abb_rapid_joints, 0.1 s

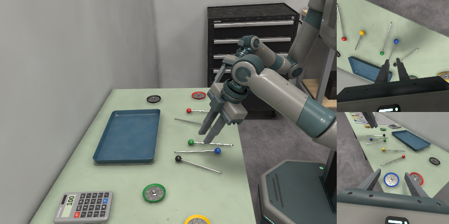R joints 9 8 -28 125 -147 76 -18, 513 58 58, 43 70 -57, 85 -53 0, 88. L joints 12 50 0 118 -128 94 -123, 560 450 90, 43 -8 -90, -51 81 -31, 26. Torso joints 776. Camera 508 1147 609, 20 -83 -52, -98 -19 -7
T_ROB_R: MoveAbsJ [8.8,8.1,-28.1,124.9,-147.3,75.6,-17.9], vmax, fine, tool0;
T_ROB_R: g_MoveTo 88.0;
T_ROB_L: MoveAbsJ [12.1,49.5,0.3,118.1,-127.8,94.1,-122.7], vmax, fine, tool0;
T_ROB_L: g_MoveTo 25.9;
Set_torso [776.3];

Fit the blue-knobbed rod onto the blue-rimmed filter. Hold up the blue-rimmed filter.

T_ROB_R: MoveAbsJ [8.8,8.2,-28.1,124.9,-147.1,75.7,-17.9], vmax, fine, tool0;
T_ROB_L: MoveAbsJ [25.5,50.0,-16.7,110.1,-128.3,99.9,-140.5], vmax, fine, tool0;
